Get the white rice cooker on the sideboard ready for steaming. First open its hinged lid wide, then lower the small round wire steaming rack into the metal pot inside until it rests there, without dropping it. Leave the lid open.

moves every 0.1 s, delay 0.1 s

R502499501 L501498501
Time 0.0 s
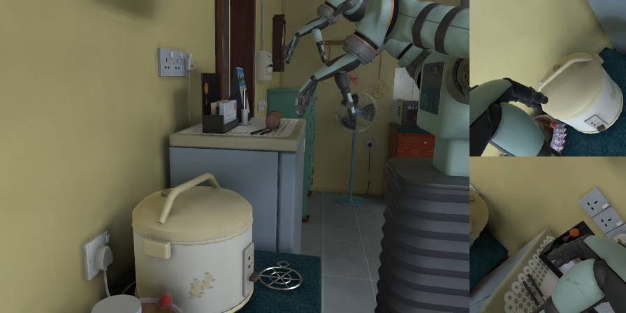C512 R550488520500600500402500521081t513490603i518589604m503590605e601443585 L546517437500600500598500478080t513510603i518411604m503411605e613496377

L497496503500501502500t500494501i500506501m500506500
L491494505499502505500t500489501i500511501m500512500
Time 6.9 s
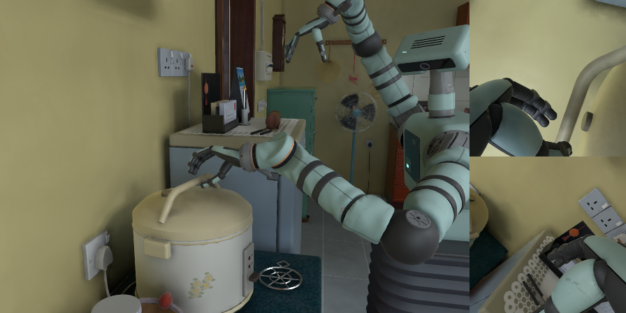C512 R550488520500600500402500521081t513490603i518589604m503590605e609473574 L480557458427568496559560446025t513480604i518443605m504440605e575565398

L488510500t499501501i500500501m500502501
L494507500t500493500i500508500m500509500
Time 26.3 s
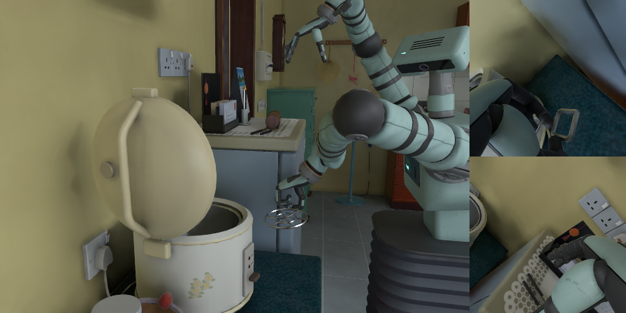C512 R550488520500600500402500521081t513490603i518589604m503590605e609473574 L536587497498600506598503479007t514479590i516457592m505463558e558517422

L484449498505500496500
L475455492504500496500
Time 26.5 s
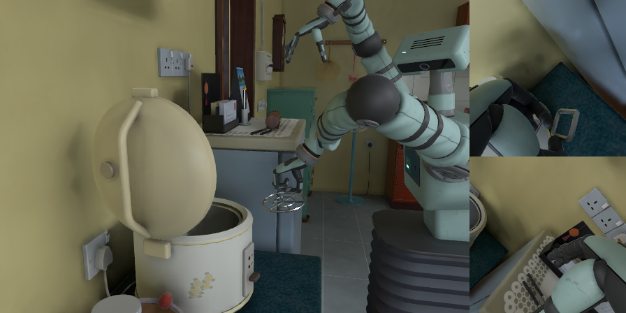C512 R550488520500600500402500521081t513490603i518589604m503590605e609473574 L534576497501600509598501479007t514479590i516457592m505463558e562510418

L466463486504500497500
L459472481505500497500
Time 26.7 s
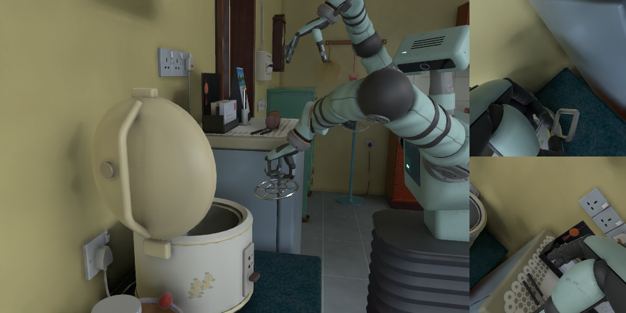C512 R550488520500600500402500521081t513490603i518589604m503590605e609473574 L528567495505599513598498479007t514479590i516457592m505463558e566508414

L455482477505500496500
L454489475505500497500
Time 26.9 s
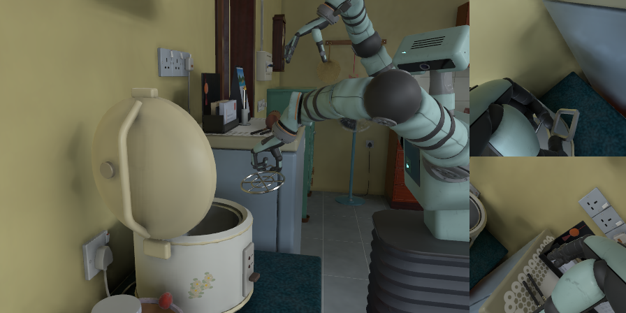C512 R550488520500600500402500521081t513490603i518589604m503590605e609473574 L518562491508598517598496479007t514479590i516457592m505463558e568508411

L454493474504500497500
L454496474504500497500
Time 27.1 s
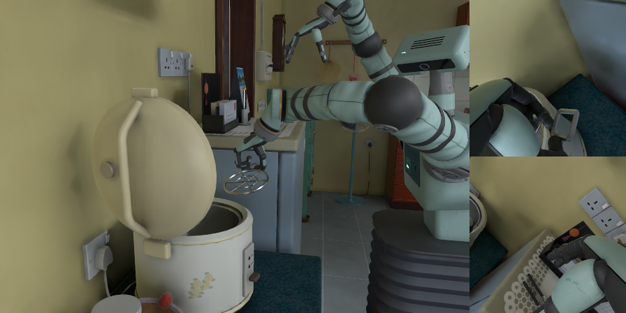C512 R550488520500600500402500521081t513490603i518589604m503590605e609473574 L507560485511597521598494479007t514479590i516457592m505463558e568511410

L454500474504500497500
L455502475504500498500
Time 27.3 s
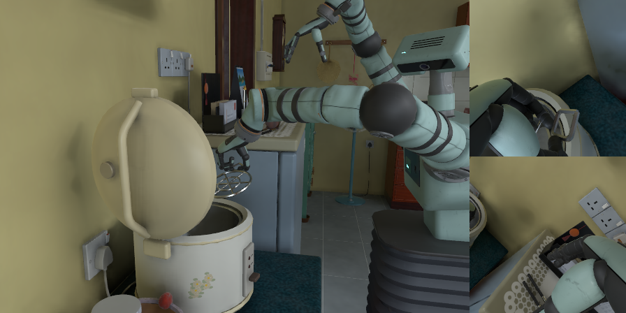C512 R550488520500600500402500521081t513490603i518589604m503590605e609473574 L497559480514596524597491479007t514479590i516457592m505463558e566513410

L460504478504499498500
L466505481503499498500
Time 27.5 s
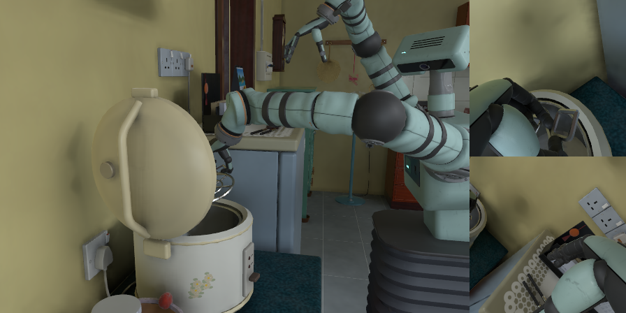C512 R550488520500600500402500521081t513490603i518589604m503590605e609473574 L487560474516595527597490478007t514479590i516457592m505463558e563517412

L473506486502500499500
L481506491501500499500
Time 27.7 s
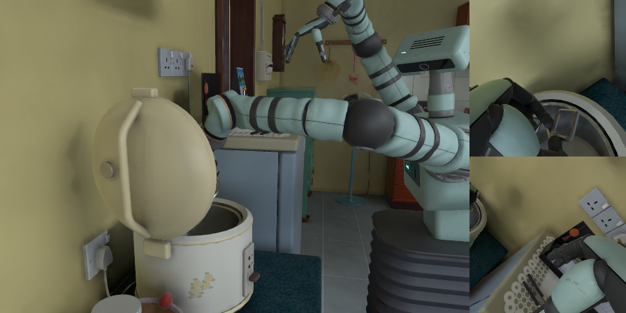C512 R550488520500600500402500521081t513490603i518589604m503590605e609473574 L479561470518594530597488478007t514479590i516457592m505463558e560520415

L491503496
hold
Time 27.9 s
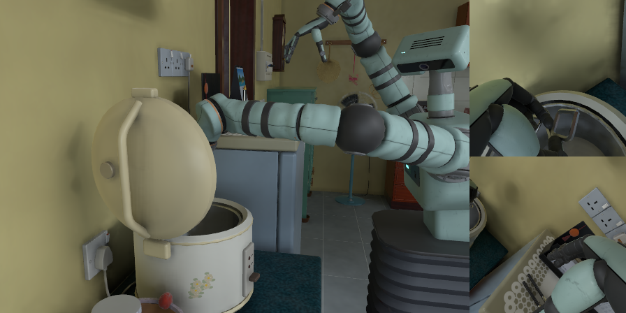C512 R550488520500600500402500521081t513490603i518589604m503590605e609473574 L475563469519593531597487478007t514479590i516457592m505463558e557523418

L502498502500500501500
hold
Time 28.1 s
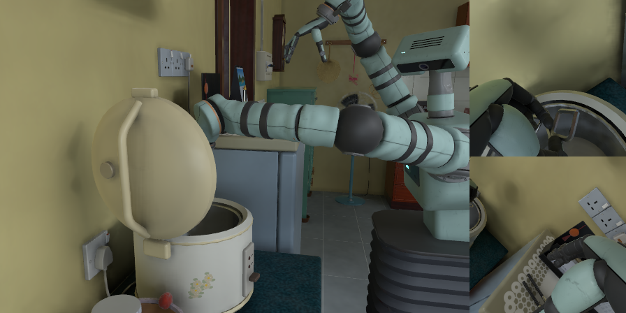C512 R550488520500600500402500521081t513490603i518589604m503590605e609473574 L475563469519593531597488478007t514479590i516457592m505463558e557523419

hold
hold
hold
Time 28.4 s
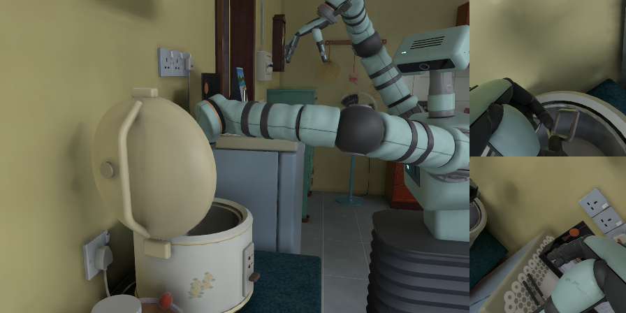C512 R550488520500600500402500521081t513490603i518589604m503590605e609473574 L475563469518593531597488478007t514479590i516457592m505463558e557523419

hold
L502498502
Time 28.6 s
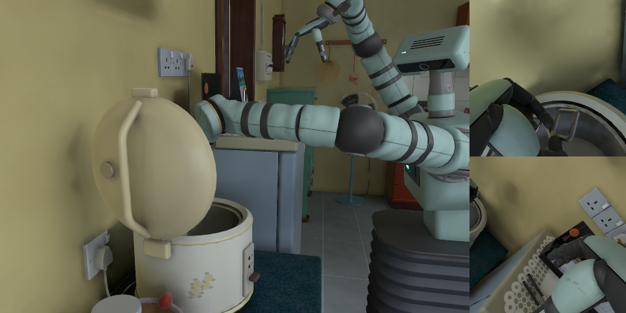C512 R550488520500600500402500521081t513490603i518589604m503590605e609473574 L475563469519593531597488478007t514479590i516457592m505463558e557523419

hold
hold
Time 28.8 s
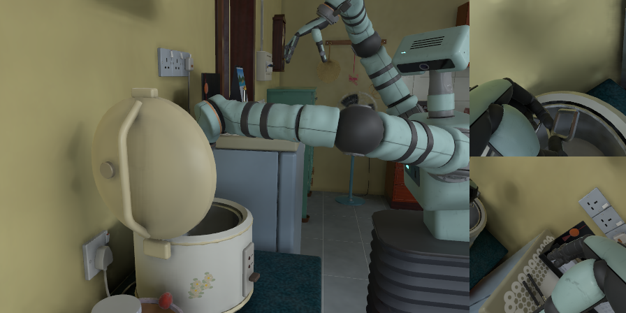C512 R550488520500600500402500521081t513490603i518589604m503590605e609473574 L475563469518593531597488478007t514479590i516457592m505463558e557523419

hold
L501509501e497502502
L501521501
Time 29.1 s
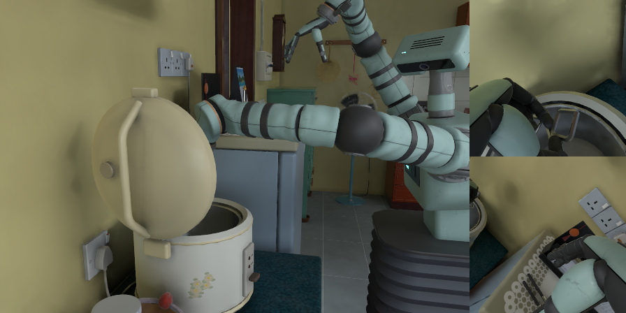C512 R550488520500600500402500521081t513490603i518589604m503590605e609473574 L475563469518593531597488478007t514479590i516457592m505463558e557523419

L502531501
L502537501
